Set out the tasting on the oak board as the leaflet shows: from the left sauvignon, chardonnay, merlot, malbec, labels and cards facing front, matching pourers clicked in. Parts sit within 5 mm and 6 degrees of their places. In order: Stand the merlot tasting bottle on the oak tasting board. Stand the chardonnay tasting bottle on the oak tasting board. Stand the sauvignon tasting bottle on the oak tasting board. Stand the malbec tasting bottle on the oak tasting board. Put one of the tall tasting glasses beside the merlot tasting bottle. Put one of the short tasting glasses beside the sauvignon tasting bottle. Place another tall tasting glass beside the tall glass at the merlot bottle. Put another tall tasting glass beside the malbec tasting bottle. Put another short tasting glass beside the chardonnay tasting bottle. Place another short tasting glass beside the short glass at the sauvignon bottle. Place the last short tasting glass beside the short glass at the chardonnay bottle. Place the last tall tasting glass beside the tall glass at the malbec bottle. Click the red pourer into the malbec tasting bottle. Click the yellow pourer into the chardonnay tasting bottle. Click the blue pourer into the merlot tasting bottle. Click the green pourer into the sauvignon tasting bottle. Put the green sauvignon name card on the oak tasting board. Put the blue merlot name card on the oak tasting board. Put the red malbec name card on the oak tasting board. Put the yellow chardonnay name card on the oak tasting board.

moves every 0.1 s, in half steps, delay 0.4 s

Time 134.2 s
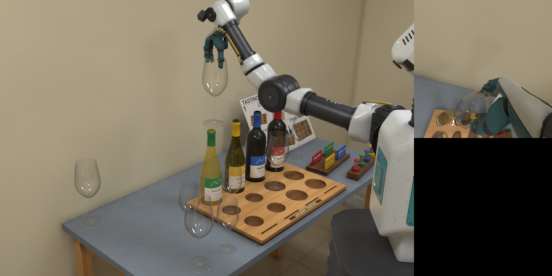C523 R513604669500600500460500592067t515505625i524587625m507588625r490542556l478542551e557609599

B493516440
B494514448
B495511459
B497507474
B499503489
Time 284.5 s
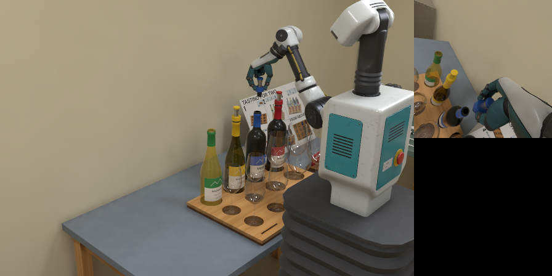C523 R552641717500600500403500523023t513526624i524563625m506566625r490543556l478541551e602647663

R495508491t506539483i497479491m500480491
R497522490
R499534492
R501542494t507539483i495479491m497481491
R500542496
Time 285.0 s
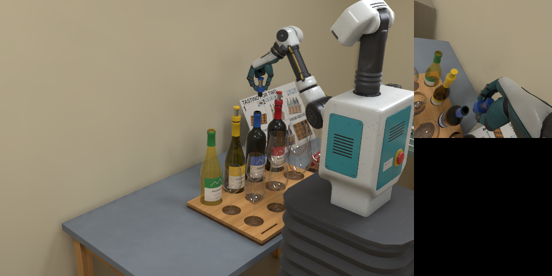C523 R552641717500600500403500523023t512526624i524563625m506566625r490543556l478541551e602647663

R498530496
R498518496
Rt508539483m500480491
hold
hold
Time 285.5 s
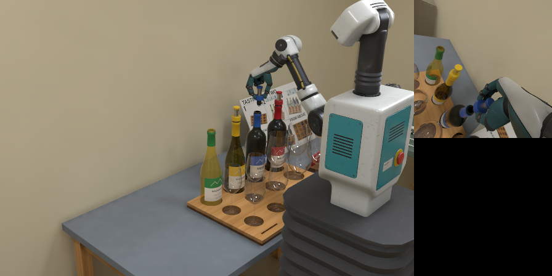C523 R552650716500600500403500523023t512526624i524563625m506566625r490543556l478541551e605654661

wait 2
R498500496
R498502496
R498510496
R498514496t508540482m498481491
R498520496
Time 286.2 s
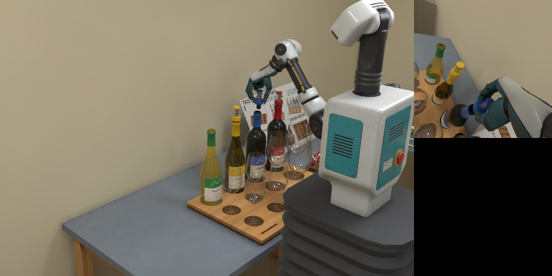C523 R552653716500600500403500523024t514525624i524563625m507566625r490543556l478541551e606656660

R498520496
R500520496
R500528498
R498532500
R498534500t505540482i497480492
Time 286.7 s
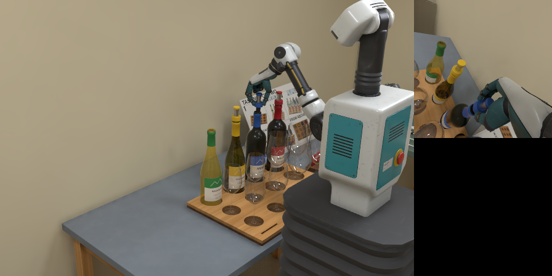C523 R551657716500600500403500523023t515525624i524563625m506565625r490543556l478541551e606658659

hold
hold
R500528500
R498518500
R498504500
